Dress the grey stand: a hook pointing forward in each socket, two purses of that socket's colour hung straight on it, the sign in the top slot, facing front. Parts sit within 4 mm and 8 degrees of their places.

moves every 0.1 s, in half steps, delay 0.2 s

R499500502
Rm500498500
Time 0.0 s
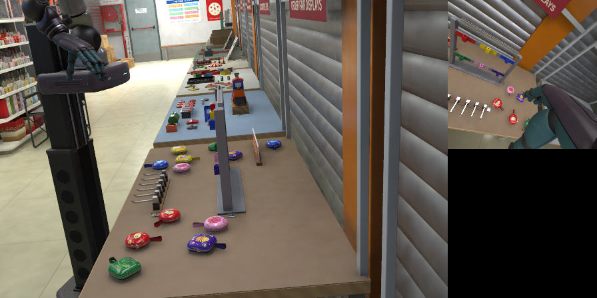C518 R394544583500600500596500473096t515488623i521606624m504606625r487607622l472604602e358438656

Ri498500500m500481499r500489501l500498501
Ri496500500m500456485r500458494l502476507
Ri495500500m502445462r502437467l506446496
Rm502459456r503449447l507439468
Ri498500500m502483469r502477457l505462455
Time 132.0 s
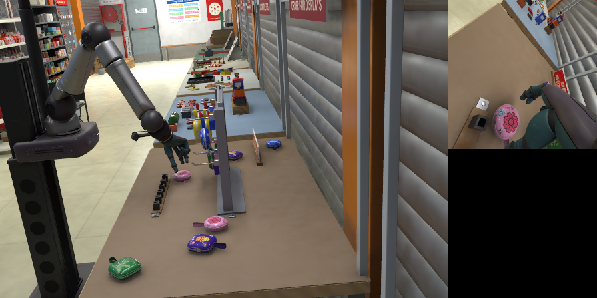C518 R445645654525597494523500597084t515497625i524596626m506597625r490540566l478539559e388518647

Rt500511500i500489500m500489500
Rt500504500i500499500m500498500
Rt501515499i500494500m500494499r500500498l501500498
Rt502528497i499487500m500488498r500500497
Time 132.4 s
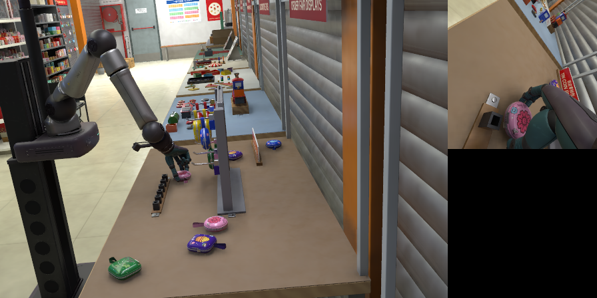C518 R445653654526597494522500597066t515506625i523586626m506587625r490540566l478539559e392524644

Rt502534495i499483499m500483497l501500497
Rt501529496i499485499m500485497r500500497
R497496501t501526496r500500497l500500498
R497478507500496500500t501523497i499487499m500486498l500500498
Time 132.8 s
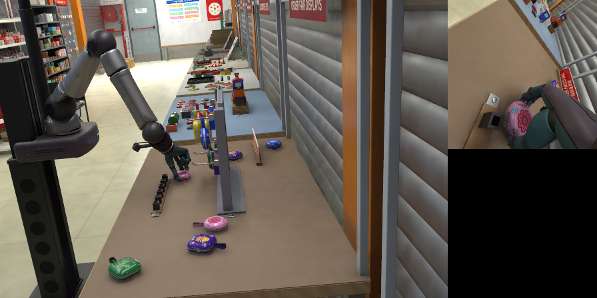C518 R445653654526596494522500597061t515510625i524586626m506586625r490540563l479539557e392524644

R491458520500488500500t501521497i499488499m500488498r500500497l500500498
R479456554498468499500t501519498i499489499m500489498l500501498
R466470588498450499500t501518498i499491499m500490498r500501497l500501498e493476541
R457484612498436499500t501516499i499492500m500492499l500501498e505486544
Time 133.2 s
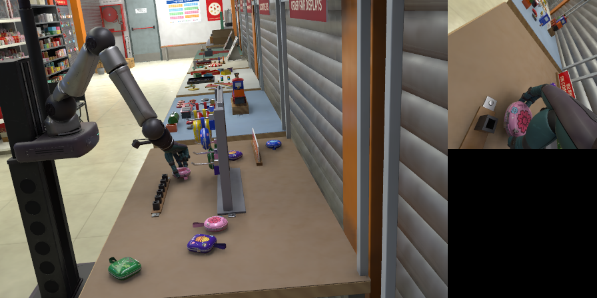C518 R444649656526596495518500598062t515508625i524585626m506585625r491540560l479539554e391522646

R457492614499432502500t501515499i499493500l500501498e511494544
R461504594501442503500t501514499i499494500m500493499r499501499
R470520568501458503500t501513499r499501499l500501499
R481532538502476501500
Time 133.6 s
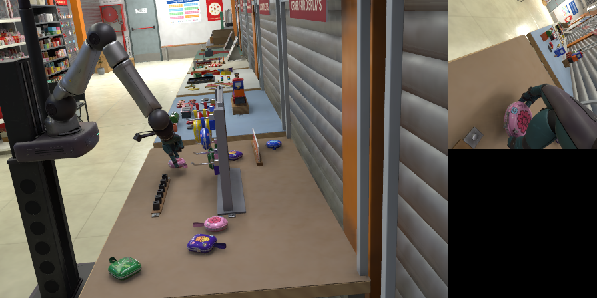C518 R438646675526596504481501598062t515508624i524585626m507585625r491541557l478541552e390518653

R493536516r500501499
R497530503
R500518500t500510500i499495500m500495500
R498508499t500503500i500498500m500498500
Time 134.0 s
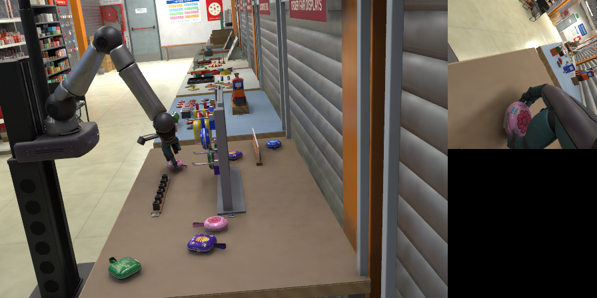C518 R435651683525597509466500594063t515508624i524585625m507585625r490542556l478542551e395522656

Rt500499500i500501500m500501500r500499500
R498502499t500497500i500503500m500503500
Rt500495500i500505500m500505500
Rt500490500i500511500m500510500r500498503l500498504
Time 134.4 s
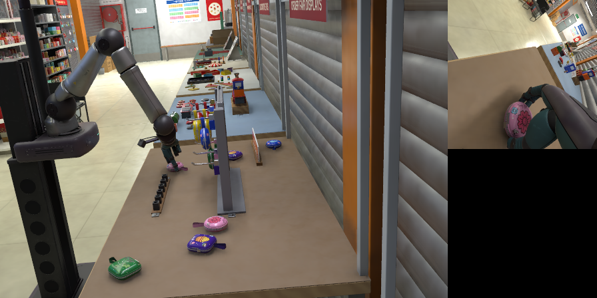C518 R435653683525597509466500594065t515506624i524586625m506586625r490542556l478542551e396524655

Rt500492500i500508500r500499506l500499503
Rt500496500r500499505l501498506
R498494499
R498472499r500500502l501499504
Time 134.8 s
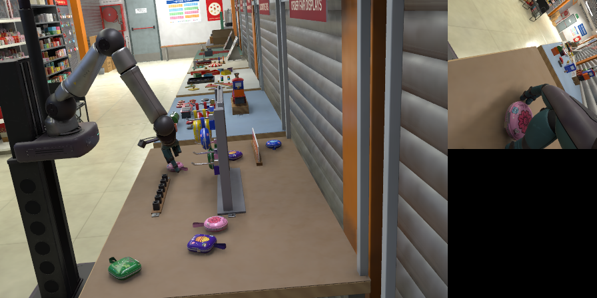C518 R435654682525597509466500594084t515497624i524596626m507596625r490540560l478540554e396524655

R498448499500504500500r500500502l500500502
R499444502498524504500r500500502l500500502
R499458502498548510500r500500502
R499476502496568514500r500500502
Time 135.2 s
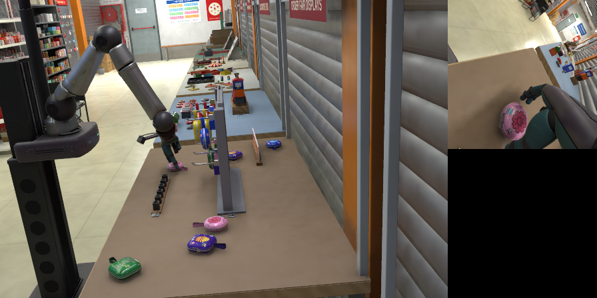C518 R435648682525597508468500595085t515497624i524596626m507597625r490540564l479539559e394521656

R501484503496580514500e467470510
R501488503495586515500e467470512
R501490503495588515500
R501490503494588515500
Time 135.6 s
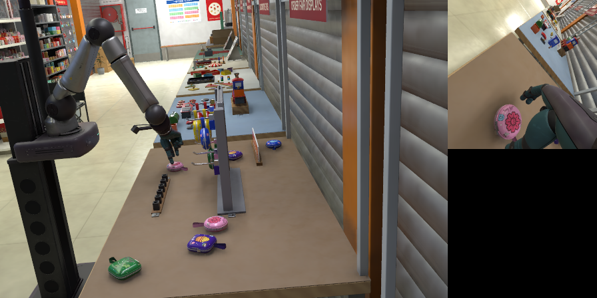C518 R435644683518598497509501600085t515497624i524596626m507597625r490540566l479539560e388514659

R501492503492588514500
R501492503492588514500
R500492500492588514500
R503492499492588514500
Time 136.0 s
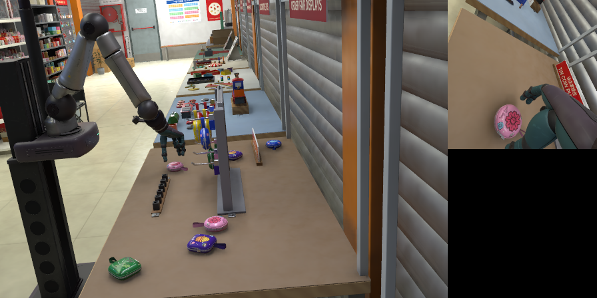C518 R435642683504599487559508580085t515497624i524596626m507597625r490540566l479539560e382510663

R503492499492586514500
R503494499490586513500
R503494499490588513500
R503494497488588512500
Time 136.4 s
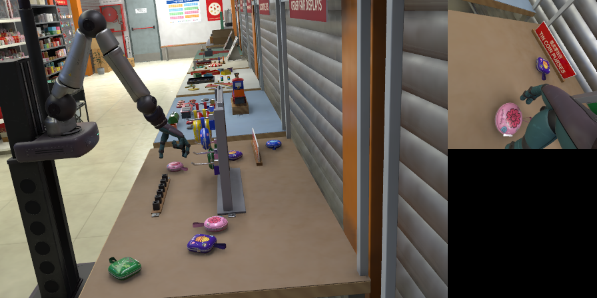C518 R435641683487598485591518538085t515497624i524596626m507597625r490540566l479539560e379507669

R503492497490588513500
R502494496488588512500e517512521
R502494496488588512500
R502494496487586510500
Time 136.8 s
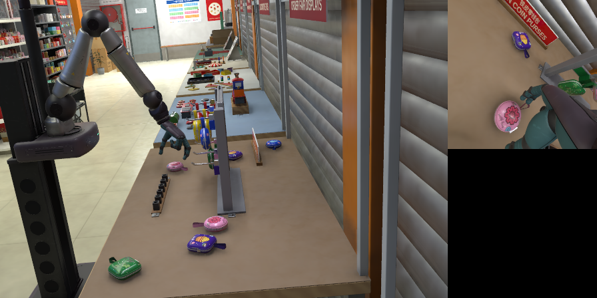C518 R435640682472595490595527485085t515497624i524596626m507597625r490540566l479539560e380507676

R502494496487586510500
R499494497487588510500
R499496497485588509500
R500498496484588506500
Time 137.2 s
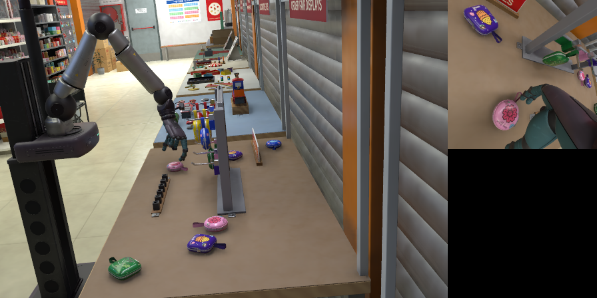C518 R436640682463593501572529437085t515497624i524596626m507597625r490540566l479539560e384510680

R498500495484586506500
R497502497483586504500e538534517
R495502496481586503500
R497504497480586502500
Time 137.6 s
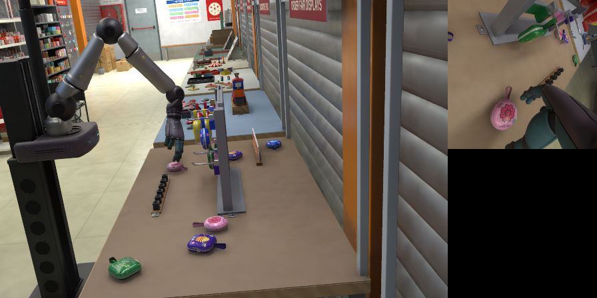C518 R436639682463592513527524407085t515497624i524596626m507597625r490540566l479539560e390515685

R497504497478586499500
R496502498477584499500
R495502498477578499500
R496502498479566497500
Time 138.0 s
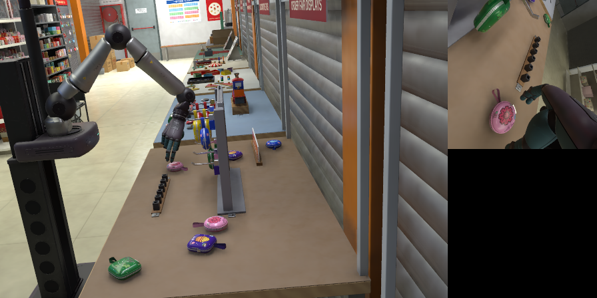C518 R436640682472594519475511404085t515497624i524596626m506597625r490540566l479539560e396521688

R496504498483550499500
R498502499489530500500
hold
hold
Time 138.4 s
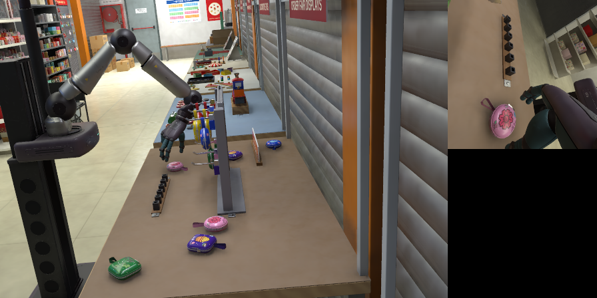C518 R435641682479596516440501420085t515497624i524596626m506597625r490540566l479539560e400526690

hold
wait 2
R497498497e500500489
R498498495e500500489
hold
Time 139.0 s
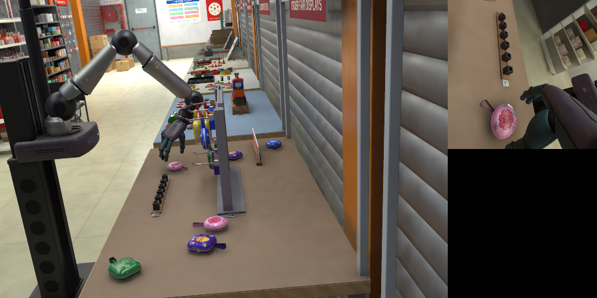C518 R436641683480597516438500422085t515497624i524596626m507597625r490540566l479539560e400527691

hold
hold
R500524500
R502548501501502498500
R500564500
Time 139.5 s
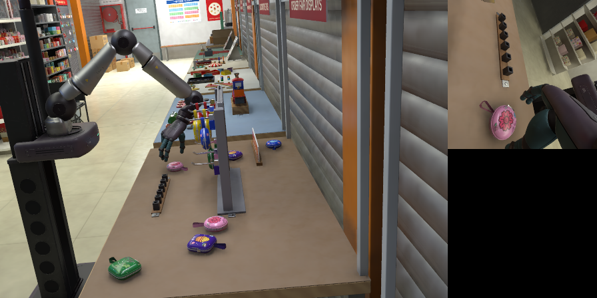C518 R436641682480597516438500422085t515497624i524596626m507597625r490540566l479539560e400527689

R500560500t500506500i500495500m500494500
R498542499t500512500i500489500m500488500
Rt500511500i500489500m500488500
R499506497t500508500i499497500m500496500l500500499
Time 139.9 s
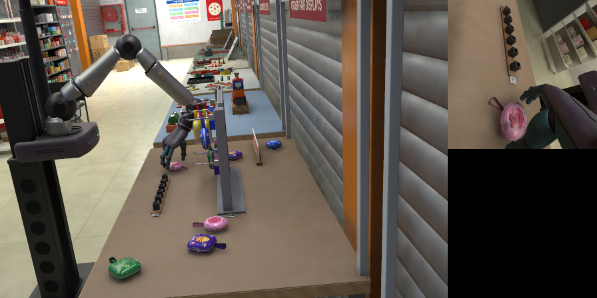C518 R436650682480597516437500422082t515498624i524595626m506595625r490540566l479539560e404532691

Rt501520499i499492500m500492499r500501498l500500498
Rt502532495i499485499m499486497r500500497l501500497
Rt502532495i499483499m499484497r500500497
Ri499482499m500483497r500500497l501501497
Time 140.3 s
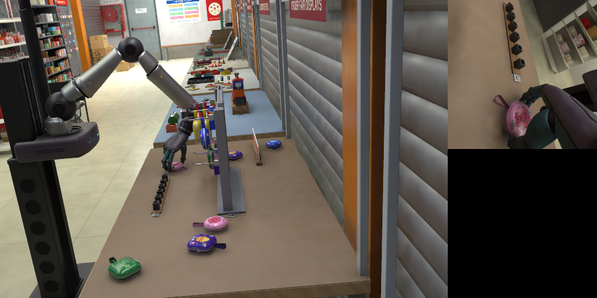C518 R436653682480597516437500422063t515509625i524587626m506586625r490540565l479539558e406534691

R496496498t501524497i499486499m500486498r500500497
R493474495501500498500t501520497i499489499m500489498r500500497l500500498
R489448486504498491500t501517498i499491499m500491499r500500497l500500498
R478428464508492471500t501515499i499492500m500492499l500500498
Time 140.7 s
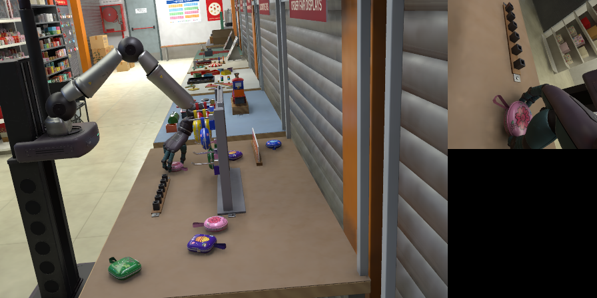C518 R436653682480597516437500422062t515509625i524586626m506586625r490540561l479540555e405534691

R469424441516486448500t501513499i499494500m500493499r500501497l500501498
R466432418523480433500t500511499m500494499l500501498
R472442405528476425500
R483458399531472424500t500512500r499501499l500501499
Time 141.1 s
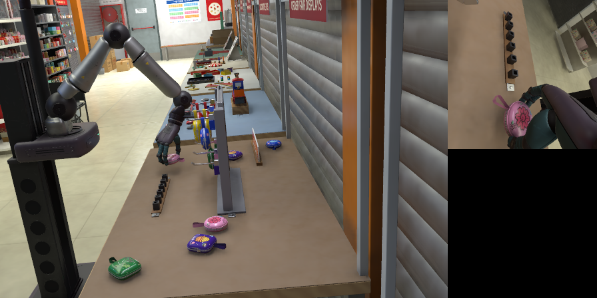C518 R433641676499598522443518419063t515508624i524586625m506586625r491540558l479540552e395520687

R493468396528470425500
R502478405519474432500
R508484416508478438500t501515499i499493500m500493499r500502499
R513490425501484442500t501518499i499492500m500492499
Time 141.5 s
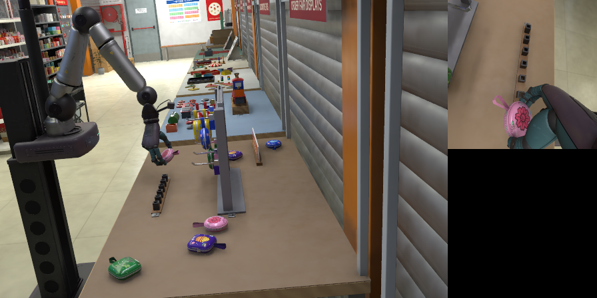C518 R432634659536583542473552419063t515508625i524586625m506585625r490541556l478541551e373503673

R519496427491488441500t501519498i499491500m500491499
R524498425481494439500
R529502428471502437500t501518498
R534506427464510438500t501516499m500491499
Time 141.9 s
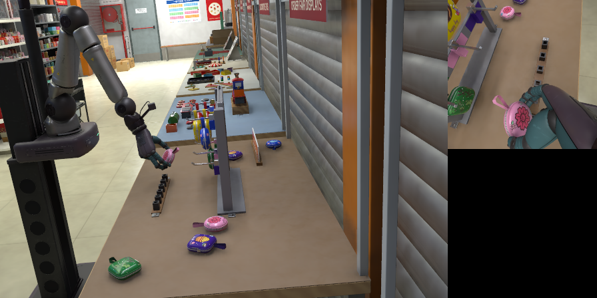C518 R435632646559567546502556417062t515508624i524586626m506586625r490543556l478542551e368502658

R539510425456516441500
R545512426451522443500t500515499i499492500m500492499
R551516428450526445500
R554518436453526449500
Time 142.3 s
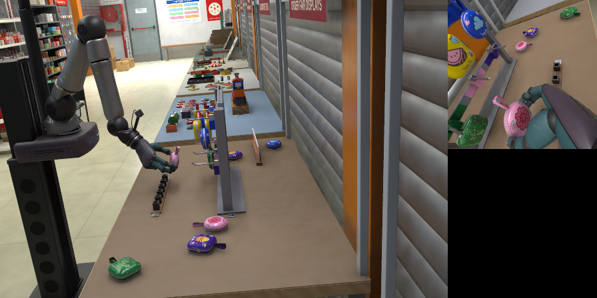C518 R443632632582549529513532406062t515508624i524586626m506585625r490543556l478542551e382512655

R556518448463520460500t501515499
R551514463476514474500
R535508480489508486500
R517504492
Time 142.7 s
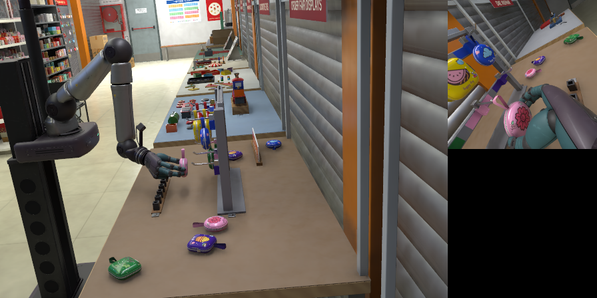C518 R452634620595529506505504400063t515508624i524586626m506586625r490543556l478542551e403532653

hold
hold
hold
hold
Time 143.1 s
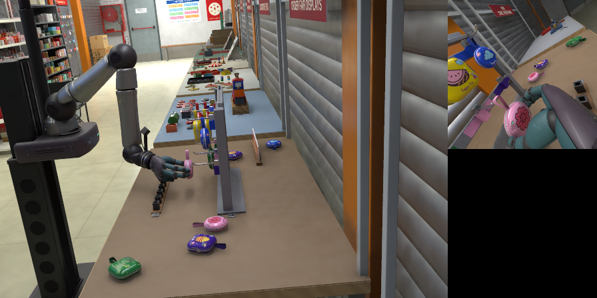C518 R456635618597526503503500400063t515508624i524586626m506586625r490543556l478542551e406538653

hold
hold
R499500502
hold
hold
R497498501
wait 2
R504498500
R513500501500500496500
R522500501
R528500501
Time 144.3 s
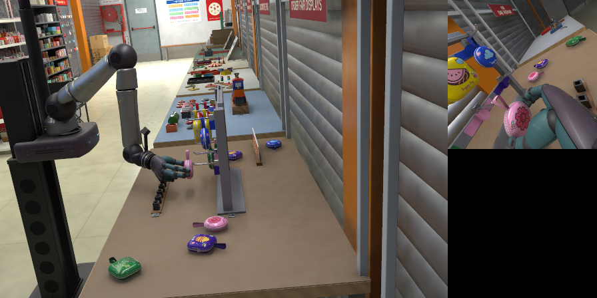C518 R456635618597526503503500400063t515508624i524586626m506586625r490543556l478542551e406538653

R530498500
R530502500
R532506501e509510510
R532508501e510512511
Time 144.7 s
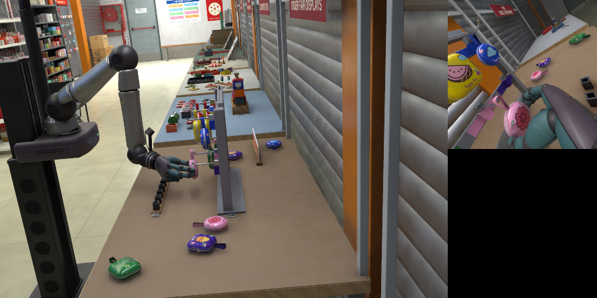C518 R461635618597524503503500400063t515508624i524586626m506586625r490543556l478542551e407539654

R537506501
R539504500501500498500
R541502501501500494500
R540500502501500492500
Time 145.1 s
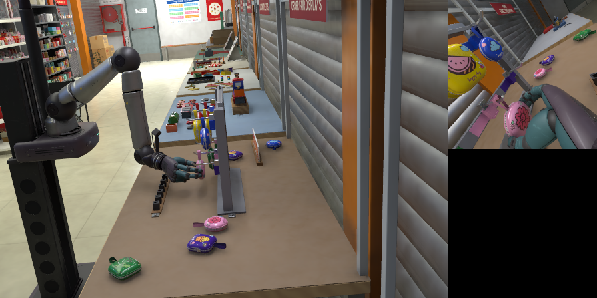C518 R467636618597524503503500400063t515508624i524586626m506586625r490543556l478542551e408541655

R531502503501500494500
R517502501
R504504500
Rm500493499
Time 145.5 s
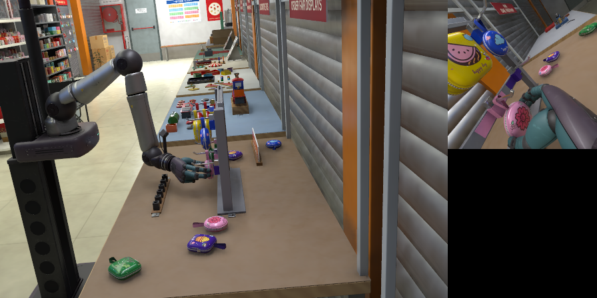C518 R474637619598520503503500400063t515508624i524586626m506586625r490543556l478542551e410544655

R497502501t500507500i500497500m500497500
Rt500499500i500501500m500501500
Rt500498500i500502500m500502500
R498500499t500496500i500504500m500504500
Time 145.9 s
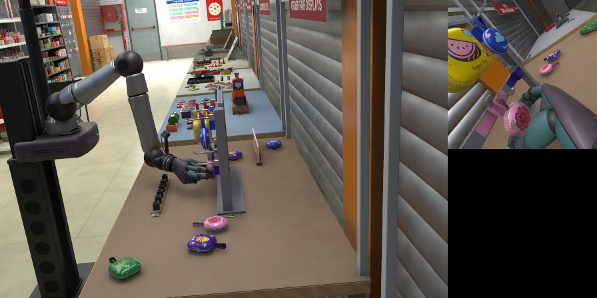C518 R475637619598520503503500400063t515508624i524586626m506586625r490543556l478542551e410544655

Rt500492500i500508500m500508500r500498502l500499501
Rt500493500i500506500m500506500r500499504l500499503
Rt500496500r500497505l500499503
Rr500499506l501499505
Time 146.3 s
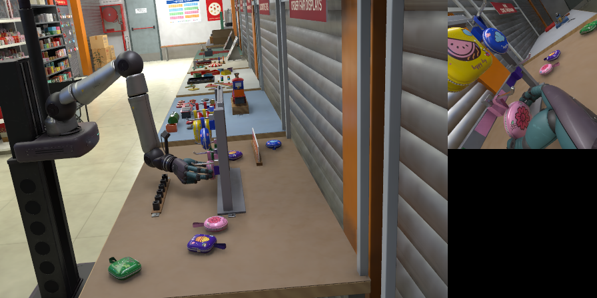C518 R475638619598520503503500400073t515503625i524591626m506591625r490543556l478541551e410545655

Rl500500503
Rr500500504l500500503
hold
Rr500500502l500500502
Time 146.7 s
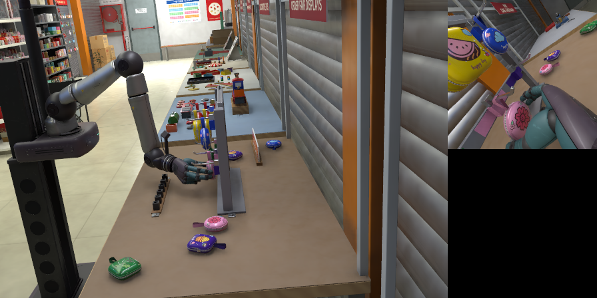C518 R475638619598520503503500400080t515499624i524594626m506594625r490540563l478540556e410545655

hold
Rr500500501
R483498499l501499501
R459496499t500498500i500502500m500502500
R433494512501496503500m500503500
R419492536502490510500
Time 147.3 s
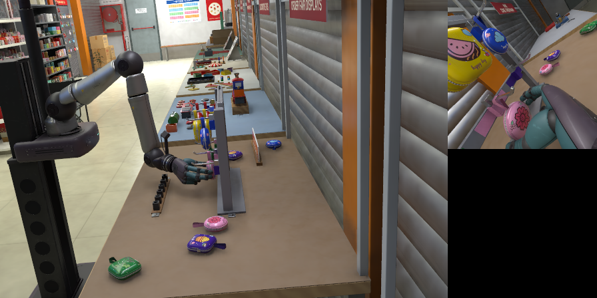C518 R475638619598520503503500400080t515499624i524594626m506594625r490540566l478540559e410545655

R418492567505476524500
R425492592508460541500
R435490609510446552500
R445490620508438556500e426394533
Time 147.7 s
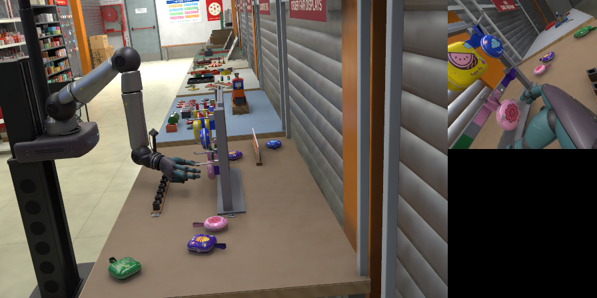C518 R462637624596526509508502400084t514497624i524596626m506597625r490540566l479539559e408539656

R461492629506436555500
R477494636503436554500
R498494639498436554500
R515492640492436553500
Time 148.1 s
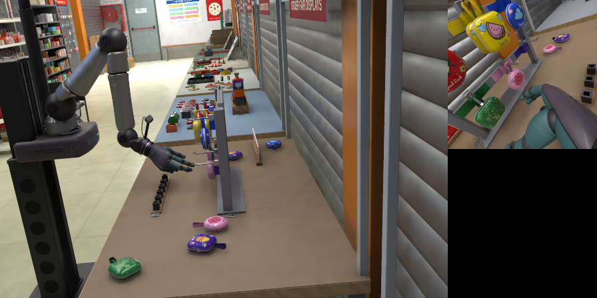C518 R452637646575552541539515409084t514497624i524596626m506597625r490540566l479539559e396522661

R538490637480440550500
R560490633467444545500
R581490625455452537500
R595492618445462531500e528522606
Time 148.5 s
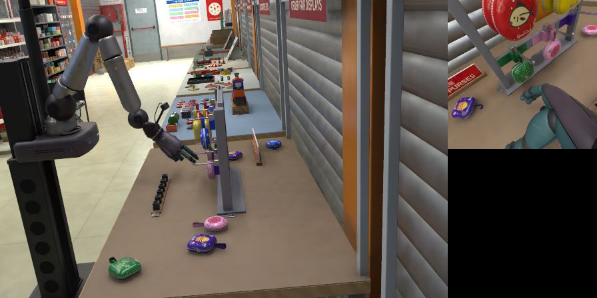C518 R452637672535572560563529428084t515497624i524596626m506597625r490540566l479539559e385511666

R608496606438474523500e539542635
R618498595433482514500e547564647
R621502579434488506500e551582634
R617506562443492501500e554594611
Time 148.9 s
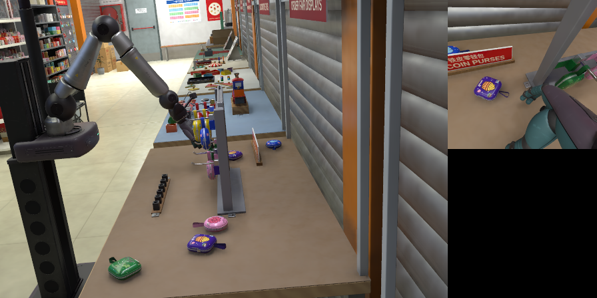C518 R468637692505592540574523437084t515497624i524596626m506597625r490540566l479539559e389514682

R602514540457496499500e551592577
R582520523474498500500
R552520510487500499500
R525512502
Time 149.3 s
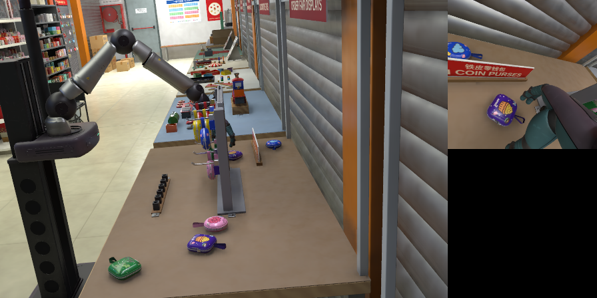C518 R488638703500600506578504437084t515497624i524596626m506597625r490540566l479539559e398528702

hold
hold
hold
hold
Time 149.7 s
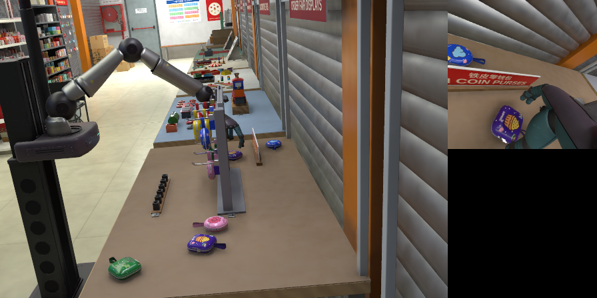C518 R495641704500600500578500437084t515497624i524596626m506597625r490540566l479539559e402536704

hold
R498498495
hold
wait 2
R498502499
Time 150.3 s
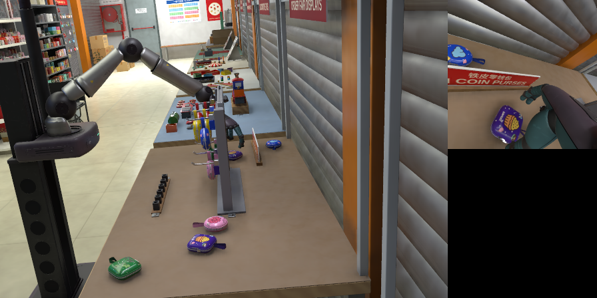C518 R495641704500600500578500437084t515497624i524596626m506597625r490540566l479539559e402535704

R499524497
R499550497500498500500
R499564497
R499564497t500505500i500495500m500494500
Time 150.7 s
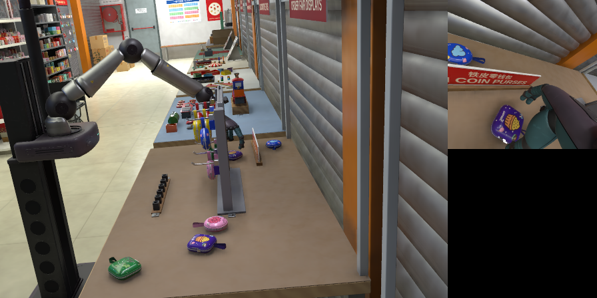C518 R495643704500600500578500437084t515497624i524596626m506597625r490540566l479539559e403536704

R499542497t500512500i500489500m500488500
R499522497i500489500m500488500
Rt500504500i500499500m500498500
Rt501514500i499495500m500495499r500500498l500500498
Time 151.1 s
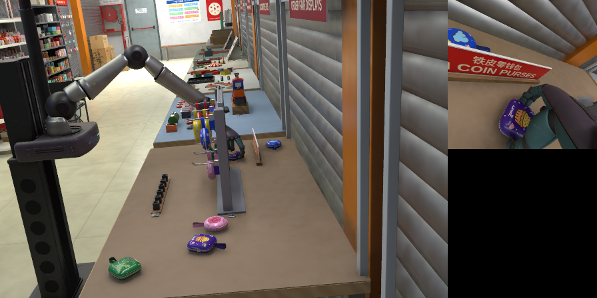C518 R495653704500600500578500438069t515505625i524588626m506588625r490540566l479539559e406543707

R496500498t502528497i499489499m500489498r500500497
Rt502534495i499484499m500484497l501500497
Ri499484499r500500497
R498496499i499482499m500482497r500500497l501501498
R497478501500502500500t501530495i499483499m500483497r500500497l500500498
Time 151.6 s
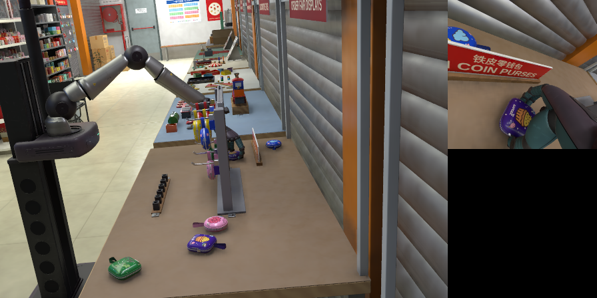C518 R495654704500600500578500438064t515508625i524588625m506587625r490540564l479539557e406543707

R492462509500506500500t501527496i499484499m500484498r500500497l500500498
R478462536500514500500t501526496i499486499m499486498r500500497l500500498
R460476566501522498500t502524497i499487499l500501498
R450484585500524500500t502523498i499488500m499488499r500501498l500501498
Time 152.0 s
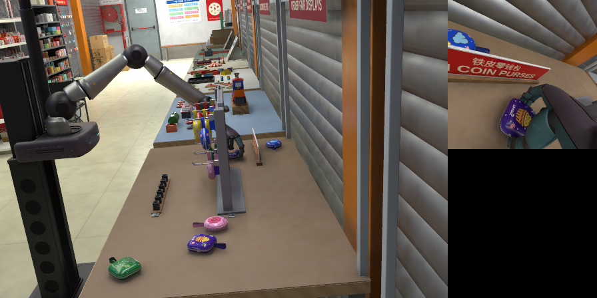C518 R495651704500600500578500437064t515508625i524587625m507587625r490540560l479540555e405542707

R449484587500520500500t502521498i499490500m500489499l500501498e473500547
R459496569500514500500t501519499i499491500m500490499e481504533
R470510548500508500500r499501499l500501499
R482526525
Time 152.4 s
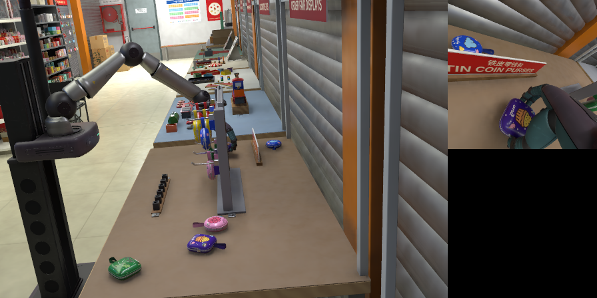C518 R488647717500600500569500427065t515507624i524587625m506587625r491541558l479541552e400540715

R492532509t501522498i499489499m500489498r499501499
R497526501t501524497i499488499m500488498r500501499
R499516497t501519499i499491500m500491499
R499506497t500506500i500497500m500497500
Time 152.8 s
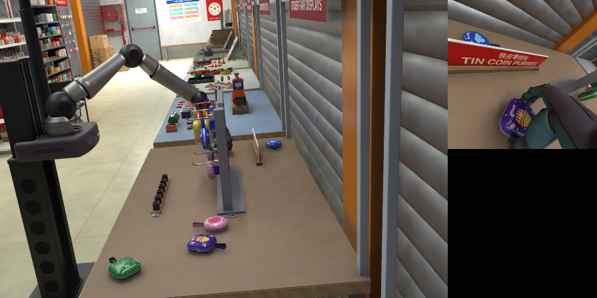C518 R484651724500600500566500425065t515507624i524587625m506587625r490541557l478542551e399543719

R499502497t500499500i500501500m500501500r500499501
Rt500497500i500503500m500503500
Rt500495500i500505500m500505500
Rt500491500i500510500m500510500r500499504l500498504
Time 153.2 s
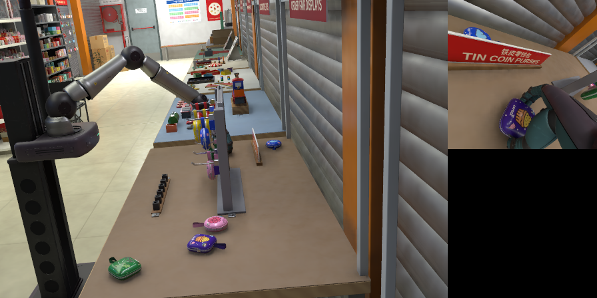C518 R484653724500600500566500425067t515505624i524587625m506587625r490542556l478542551e399544719

Rt500493500i500507500m500507500l500499503
Rt500497500r500500507l501498506
R498494499r500500505
R498474499r500501503l501499504
